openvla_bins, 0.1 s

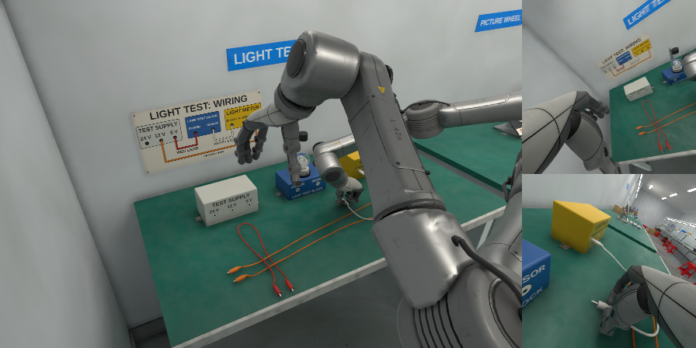R 312 107 1284, -1 78 63, 93 -23 30, 0, tips 18 41 122, 20 63 123, 7 48 68, -11 47 60. L 25 -16 648, 4 85 52, 68 36 -64, 104, tips 9 10 133, 25 -112 135, 7 -113 135, -11 -113 131. Base. Camera 777, -4 -85 -52

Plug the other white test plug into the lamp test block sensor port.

128 128 128 128 128 128 0 128 128 128 128 128 128 128 128 128 128 128 128 128 128 128 128 128 128 255 128 128 128 128 128 128 128 128 128 128 128 128 128 128 128
